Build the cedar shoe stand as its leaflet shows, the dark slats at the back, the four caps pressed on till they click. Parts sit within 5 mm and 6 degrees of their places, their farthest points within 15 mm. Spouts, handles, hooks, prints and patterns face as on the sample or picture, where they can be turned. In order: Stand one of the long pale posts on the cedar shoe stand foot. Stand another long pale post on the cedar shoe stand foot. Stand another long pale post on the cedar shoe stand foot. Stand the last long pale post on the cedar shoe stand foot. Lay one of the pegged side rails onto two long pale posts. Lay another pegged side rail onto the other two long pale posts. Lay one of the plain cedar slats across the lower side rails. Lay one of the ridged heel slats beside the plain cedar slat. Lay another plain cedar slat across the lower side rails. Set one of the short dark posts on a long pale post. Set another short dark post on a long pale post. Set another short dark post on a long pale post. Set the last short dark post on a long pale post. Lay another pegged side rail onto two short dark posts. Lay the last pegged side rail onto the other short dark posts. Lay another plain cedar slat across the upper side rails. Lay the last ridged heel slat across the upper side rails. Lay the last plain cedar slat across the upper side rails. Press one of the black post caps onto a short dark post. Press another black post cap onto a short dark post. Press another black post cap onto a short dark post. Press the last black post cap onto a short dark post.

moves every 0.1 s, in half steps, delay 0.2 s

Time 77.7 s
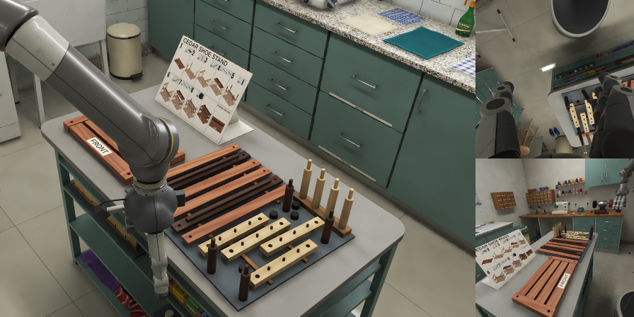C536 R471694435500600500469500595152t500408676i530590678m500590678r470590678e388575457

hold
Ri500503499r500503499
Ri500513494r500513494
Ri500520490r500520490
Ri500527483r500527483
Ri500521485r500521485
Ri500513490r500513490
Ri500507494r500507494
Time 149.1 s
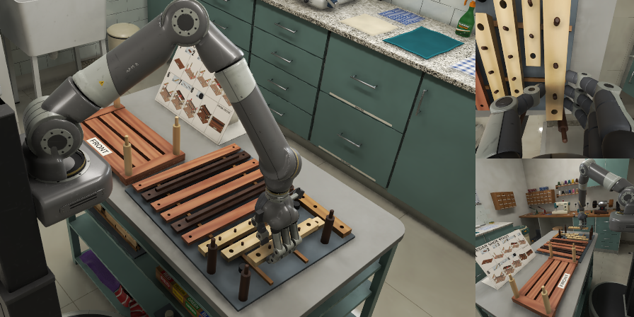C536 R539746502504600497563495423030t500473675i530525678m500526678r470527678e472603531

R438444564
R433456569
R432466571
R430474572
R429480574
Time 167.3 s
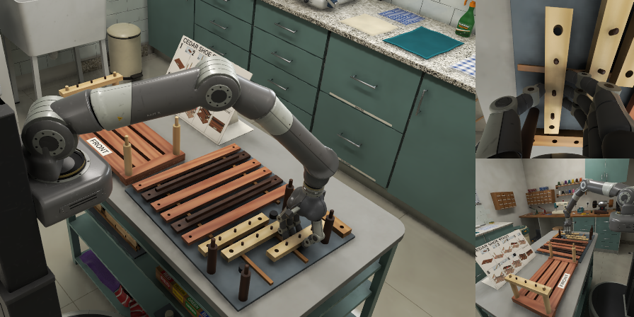C536 R566771531494600498433498574031t500471676i530525678m500525678r470525678e497638515

R500468502i500489497
R497444503
R493424504
R481412512
R468410521
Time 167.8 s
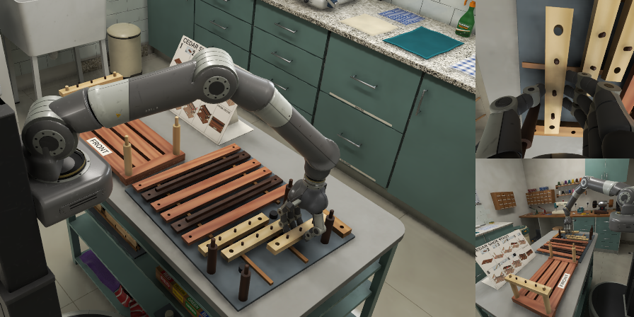C536 R566762532494600498433498574030t500472675i530525678m500525678r470525678e495633515

R453416532
R441426540
R432440546501500502500
R425450548502500500500
R422460552
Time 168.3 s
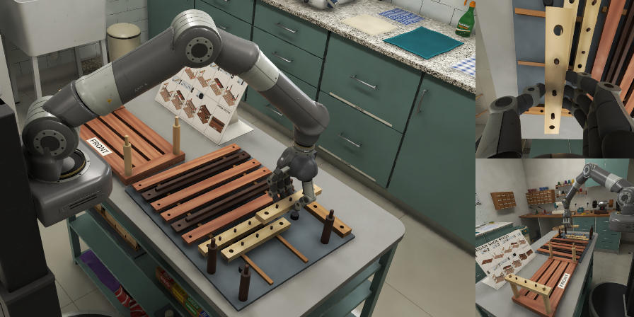C536 R554739540495600498432498574030t500472675i530525678m500525678r470525678e484612517

R417466555
R417474555
R417480555500500500500
R416484554e451464526
R415486556502500500500e453468526
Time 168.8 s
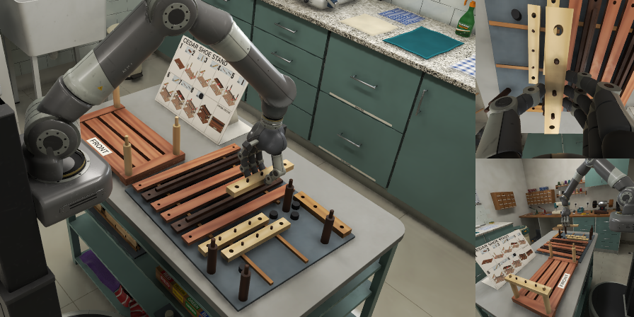C536 R532730555495600499432498574030t500472675i530525678m500525678r470525678e470597521

R415488556
R415488556
R417488557500500500500
R415488556
R415488556502500500500
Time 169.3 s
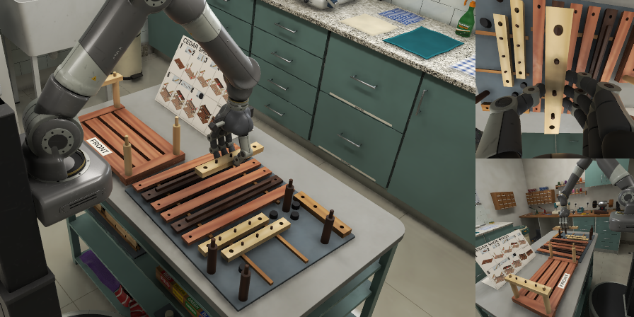C536 R506726572496600500433498574030t500472675i530525678m500525678r470525678e454587529

R415488556
R416488554
R415488556500500498500
R415488556
R415488556
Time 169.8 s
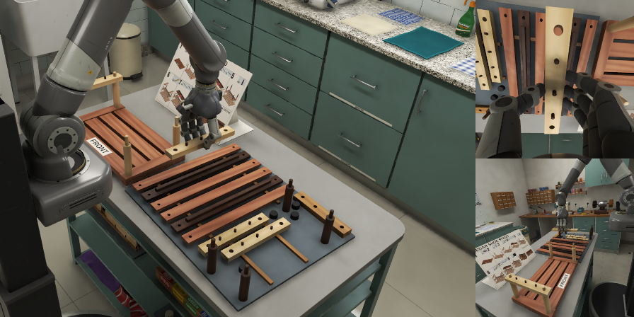C536 R482723588497600500433498574030t500472675i530525678m500525678r470525678e443582534

R417488557502500500500
R417488555
R416490554
R416494554
R425506550502498500500
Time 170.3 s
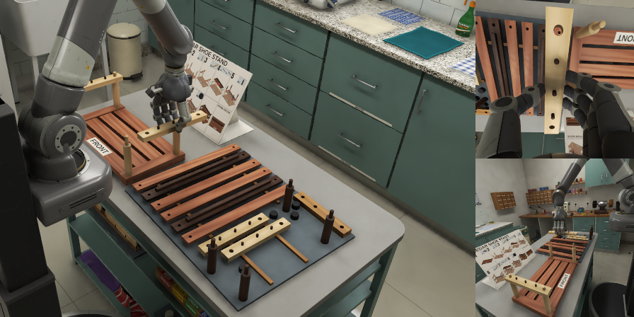C536 R459720604498600501433498574030t500472675i530525678m500525678r470525678e433581539

R437516543
R461526526502500500500
R483528510
R498516501
R500504498500500500500
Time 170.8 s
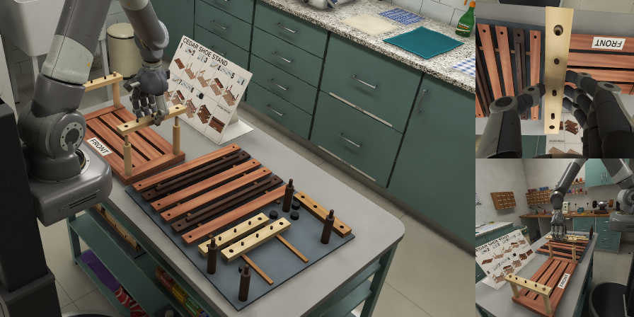C536 R445725613498600502432498574030t500472675i530525678m500525678r470525678e430584546

hold
hold
hold
R502504499502500500500
R500508498
R500510498502500500500
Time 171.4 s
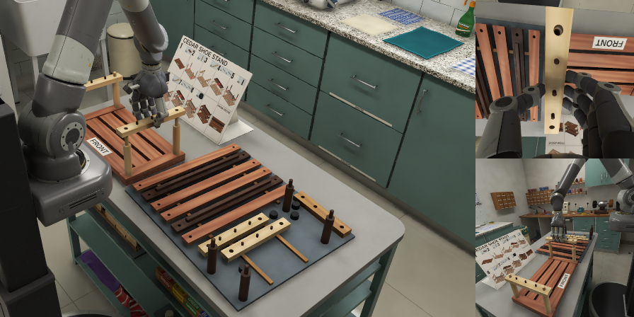C536 R445726613498600502432498574030t500472675i530525678m500525678r470525678e430584547

R500510500
R500510500502500500500
R500510500
R500510498
R500510500
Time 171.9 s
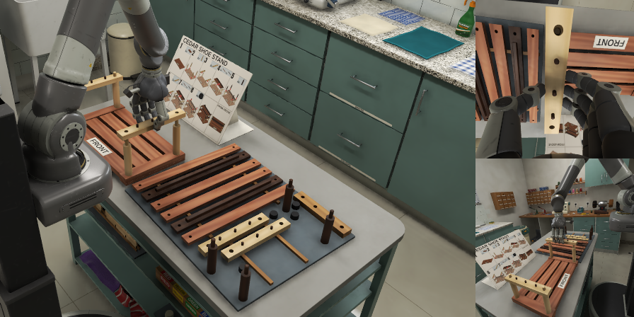C536 R445729613498600504432496574030t500472675i530525678m500525678r470525678e432585548

R500510500
R500510500
R500510500
R500510500
R500510500
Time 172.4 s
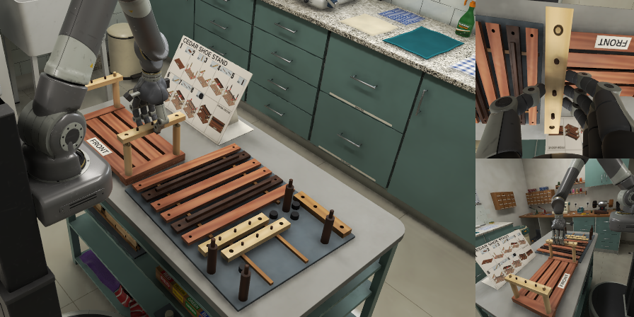C536 R445731613498600504432496574030t500472675i530525678m500525678r470525678e432586549

R500512500
R500512498
R500510498
R500508500
R500510500
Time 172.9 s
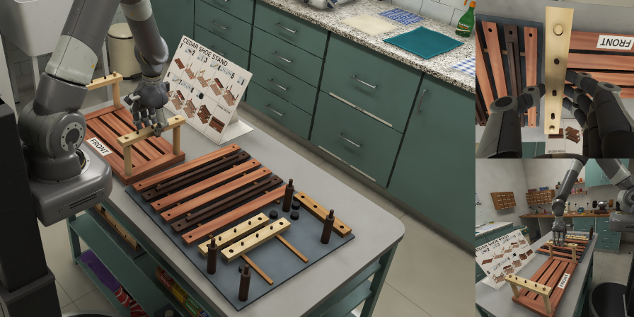C536 R445735613498600504432496574030t500472675i530525678m500525678r470525678e433588552

R500510500
R500510500
R500500500
hold
hold
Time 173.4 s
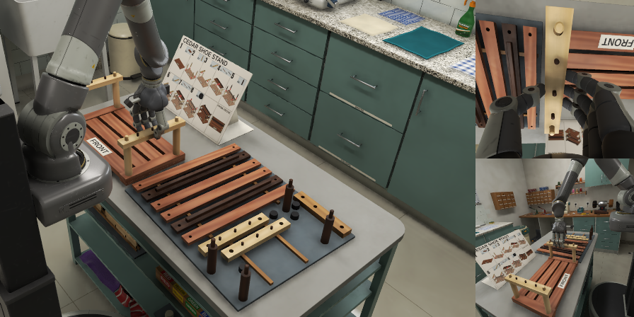C536 R445737613498600504432496574030t500472675i530525678m500525678r470525678e434589553

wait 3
Rt500514496i500492498m500492498r500492498
Rt500503499i500498499m500498499r500498499
Rt500499500i500501500m500501500r500501500
Rt500498500i500502500m500502500r500502500
Rt500497500i500503500m500503500r500503500
Rt500496500i500505500m500506500r500506500
Rt500495500
Rt500498500i500503500
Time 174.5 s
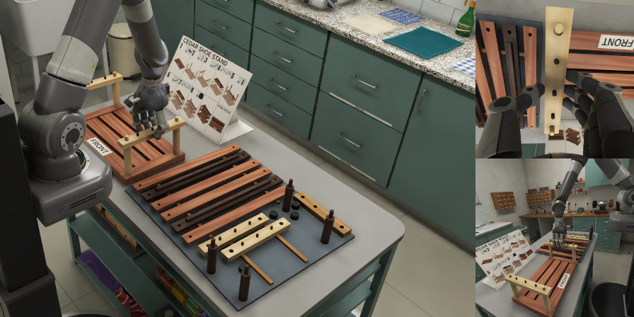C536 R445737613498600504432496574035t500469676i530528678m500528678r470528678e434588552

hold
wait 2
R500498500
R500494500
R500482500
R507466496
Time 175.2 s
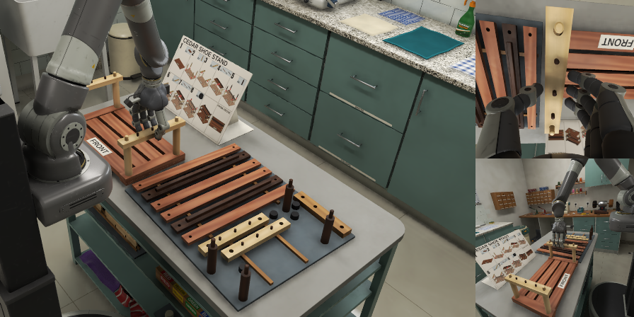C536 R445736613498600504432496574044t500465676i530532678m500533678r470533678e434588552

R526452485
R547452474498500500500
R570470463498502500500
R588488455498502500500
R593500452496502499500
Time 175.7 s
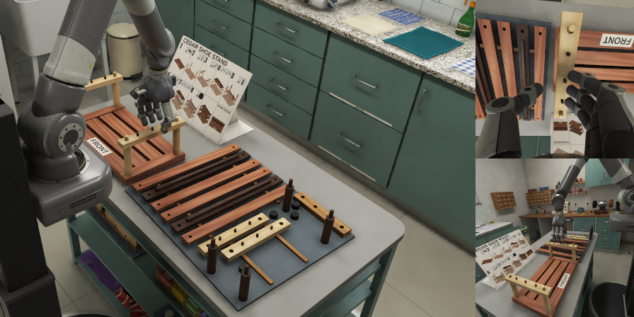C536 R455726608499600503433497574044t500465676i530532678m500533678r470533678e434583543

R594504450496504499500
R591508451
R591514451499502498500
R591522451497502497500
R587534454497502497500
